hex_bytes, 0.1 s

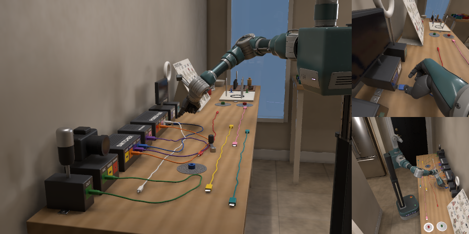R 18 400 1782, -53 83 19, 34 0 94, 13, tips 15 27 124, 15 66 125, 6 44 75, -10 41 66, -21 39 59. Base. Camera 454, 0 23 97, 100 2 0

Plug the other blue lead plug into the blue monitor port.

7FD7F581D8337FE7BBDE68008008008047F0800800800800800800800800800800800800800
